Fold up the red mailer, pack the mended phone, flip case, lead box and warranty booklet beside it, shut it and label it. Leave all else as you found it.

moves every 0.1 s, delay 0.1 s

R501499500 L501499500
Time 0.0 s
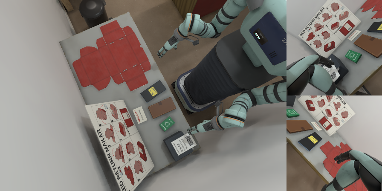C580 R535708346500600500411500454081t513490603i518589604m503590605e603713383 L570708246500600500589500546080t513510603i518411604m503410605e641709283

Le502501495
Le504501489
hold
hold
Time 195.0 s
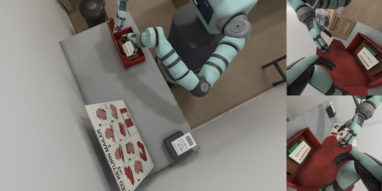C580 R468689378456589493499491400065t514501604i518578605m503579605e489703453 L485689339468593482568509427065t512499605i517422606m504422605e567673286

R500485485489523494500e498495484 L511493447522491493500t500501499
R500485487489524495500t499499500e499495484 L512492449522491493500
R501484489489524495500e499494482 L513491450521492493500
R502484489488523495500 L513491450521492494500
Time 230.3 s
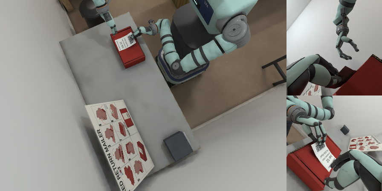C580 R458712382501600498543498410027t513519604i517559605m504559606e483684463 L485720375421547461542588521000t512466605i518457606m503455605e551713326

R518510464
R519512463
R516512469
R512511478
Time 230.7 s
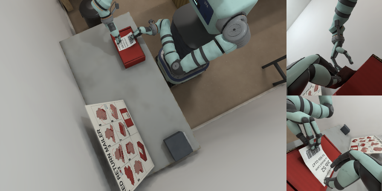C580 R465718368501600499543499410027t513519604i517559605m504559606e483687452 L485720375421547461542588521000t512466605i518457606m503455605e551713326

R508510486
R505509492
R504508497
R507504502
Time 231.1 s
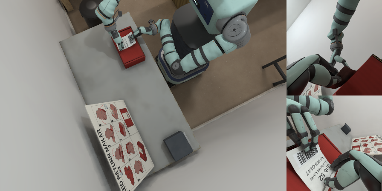C580 R467722364501600499543498410028t511519604i517559605m504559606e484690449 L485720375421547461542588521000t512466605i518457606m503455605e551713326

R511503505
R512503506
R512503506t504500501
R508503504
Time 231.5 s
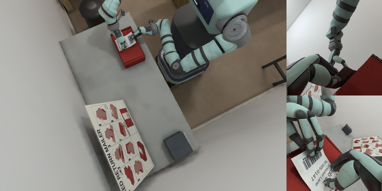C580 R471723366500600498543498410027t511520604i517559605m503559605e484691453 L485720375421547461542588521000t512466605i518457606m503455605e551713326

Rt504500500i501500500
Rt504500500
hold
L501498500t501495498i500503498m500501499
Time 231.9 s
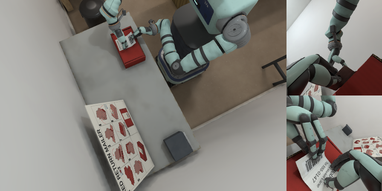C580 R472723366500600498543498410027t513520604i518559605m504559605e485691453 L485720375421547461542588521000t512466605i518457606m503455605e551713326

R503504501 L501497500t500498500i500501500m500501500
R505506502 L501496500t500501500i500499500m500499500
R505506503i501501501m500501500 L501495500t500502500i500499500m500499500
R506506503 L501495500t500502500i500498500m500498500
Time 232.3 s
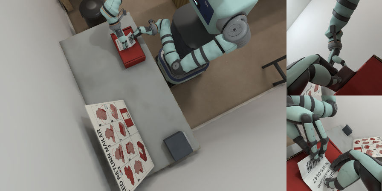C580 R473723366500600498543498410026t511520604i518559605m503559605e485691454 L485720375421547461542588521000t512469605i518457606m503455605e551712326

R507506503t505499501 Lt500501499i500493501m500497500
R508506503t505499501i500501500 L501497500t500503499i500489501m500494500
R507506504 Lt501507499i500486501m500492500
R507506504 L502498500t501507499
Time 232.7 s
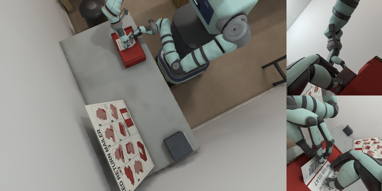C580 R475723367500600498543499410026t510521604i518559606m504559605e485692455 L485719375421547461542588521012t512474605i518449607m503449605e551712326

R506506503500501499500t508498501 L503498501i500496499
R504506502 L504498502t501503499
R503506502t508498501 L505498502t501500499i500501499
L506498502
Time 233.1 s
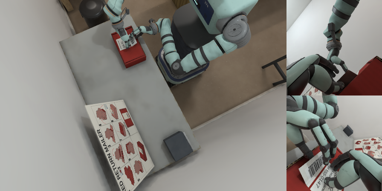C580 R476723368500600499543499410026t514520604i518559605m504559605e485692456 L486719375421547460542588521023t513481604i518445606m503445605e552713326

Rt504497501 L507498503t501497500
L508498504t501496500
Rt501497501 L510498505t500495500e502503502
L511497505t500495500
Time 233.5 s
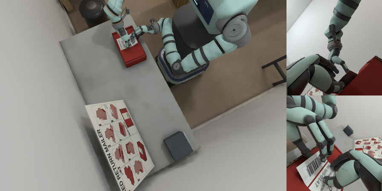C580 R476723368500600499542499409027t516520605i518559605m504559605e485692457 L490719377421547461542588521019t513478604i518446605m503445605e553715327

Rt500497501 L511499504
Rt500497501 L511500504t499499500
Rt499497501 L507499503
hold
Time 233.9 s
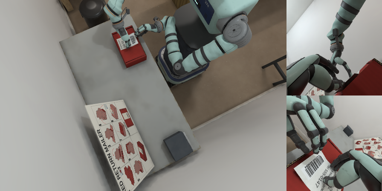C580 R476723368500600499542499409027t515520605i518559605m504559605e485692456 L493719378421547461542588521017t513476604i518446605m503445606e556719328

Rt498497501
Rt498496501
Rt497496501
Rt497496500
Rt496496500 L499499499
L498500499
Rt496496500
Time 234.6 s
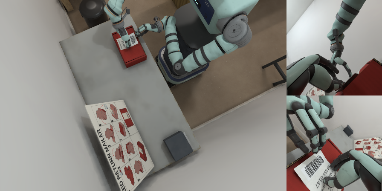C580 R477723368500600499542499409027t515520605i518559605m504559605e485692456 L493719378421547461542588521018t513476604i518446605m503445605e555718328

Rt495497500
hold
Rt494497501
R502505502t496498500i500499499 L509494492t500506500i500494500m500494500e509507492
R506505504t498503500i499496499m500499500 L524485479t500511500i500489500m500489500e524515480
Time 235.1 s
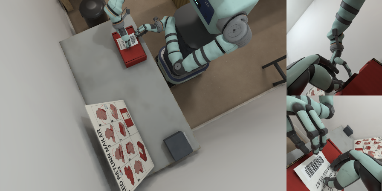C580 R477723368501600499542499409027t514520604i518559605m503559605e485692457 L493719378421547461542588521018t513476604i518445605m503445606e557720327

R510504505t500508499i499494499m500497500 L531480465t500516500i500484500m500484500
R512503506t502507499m500497499 L528478455t500516500i500484500m500484500
R513502506500501499500i500498500 L523480449e522483450
R513501506t503501500i500501500m500501500 L520483446e521471445
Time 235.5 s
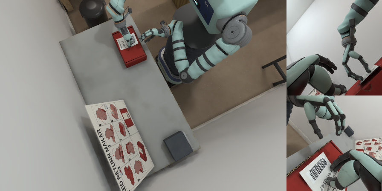C580 R480723370500600499542499409017t510526603i517554604m503556604e485693460 L504711362421547461542588521053t512493605i518427606m503427606e569719309

R513500506t502498501i500503501 L517485444e523460444
R514500507t501496501 L515486442
R515500507t501496501i500503501 L512489455
R515500507500500500500t501496501m500501501 L506494479
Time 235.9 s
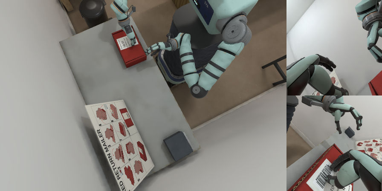C580 R486723372501600499541498409019t512525603i517556605m503557604e486693464 L511705337421547461542588521059t512496604i518425605m503424606e580701287

R509500511t501497501
R500500516
R491500512t500498500
R483500501
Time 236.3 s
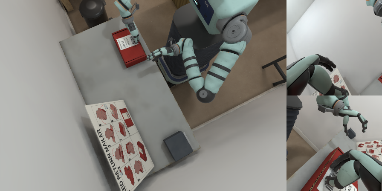C580 R487723377501600498541498409022t513523604i517557605m503558605e486693469 L512704335421547461542588521059t512497604i518425605m503424606e580700286

R478499493i501501500
R477499490
R477499489m500501500
R477499490t500499500
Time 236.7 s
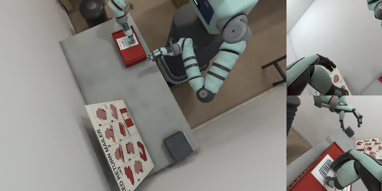C580 R478723374501600499542498409024t513522604i518558605m504558605e485692463 L512704335421547461542588521059t512497604i518425605m503424606e580700286

R477499490
R477499490
R481492497
R487479508
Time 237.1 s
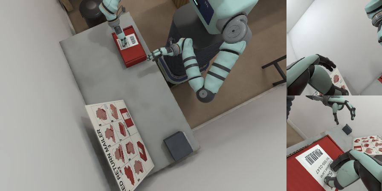C580 R468723370501600499542498409025t514521604i518558605m504558605e484690456 L512704335421547461542588521059t512497604i518425605m503424606e580700286

R491472521t499498501i500501500
R490474533
R487479541
R485483545
